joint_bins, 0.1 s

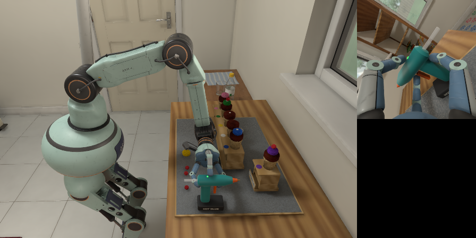R joints 6 56 105 -92 86 -11, 409 -304 880, -5 -100 -5, -2 5 -100, 58, tips 0 -34 146, 35 19 147, -32 19 147. Torso joints 259. Base. Camera 305 -843 1487, 1 83 -56, 100 -3 -3

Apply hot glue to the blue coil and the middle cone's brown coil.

128 128 128 128 128 128 129 128 126 128 129 129 128 127 128 128 128 128 128 128
